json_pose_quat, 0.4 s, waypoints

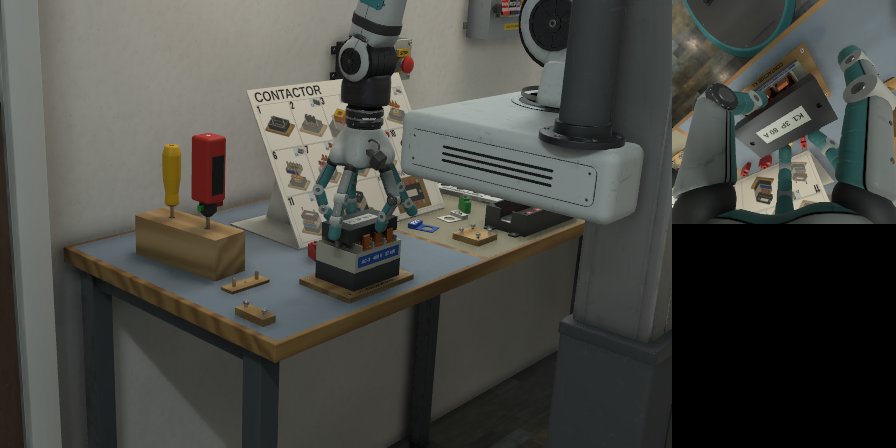R 404 4 109, 0 1 -100, 100 1 0, 68, tips 0 -43 146, 91 -29 144, 23 34 145, -23 34 145, -97 -31 142. Base. Camera -519 1077 548, 64 -71 -30, -73 -68 4
{"arm": {"position": [0.404, 0.004, 0.109], "rotation": [0.004, -0.702, -0.712, -0.001], "gripper": 0.068, "thumb": [0.000, -0.043, 0.146], "index": [0.091, -0.029, 0.144], "middle": [0.023, 0.034, 0.145], "ring": [-0.023, 0.034, 0.145], "little": [-0.097, -0.031, 0.142]}, "base": [0.000, 0.000, 0.000]}

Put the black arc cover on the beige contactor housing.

{"arm": {"position": [0.405, 0.004, 0.129], "rotation": [0.004, -0.702, -0.712, -0.002], "gripper": 0.072, "index": [0.099, -0.032, 0.140], "middle": [0.025, 0.036, 0.146], "ring": [-0.026, 0.037, 0.146], "little": [-0.104, -0.034, 0.138]}}
